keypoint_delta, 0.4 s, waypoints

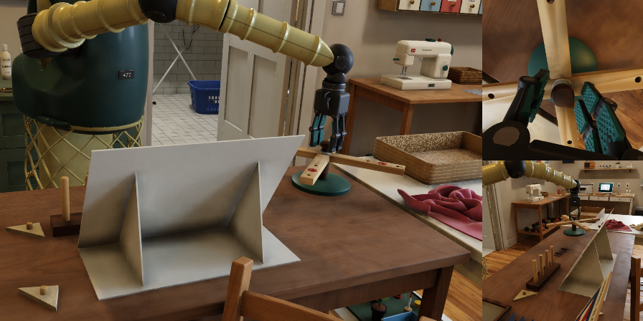R 274 439 1442, 0 100 0, -72 0 69, 50. Camera 567, 3 33 94, 100 -8 0

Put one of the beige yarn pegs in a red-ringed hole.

R492470497486500509508500486
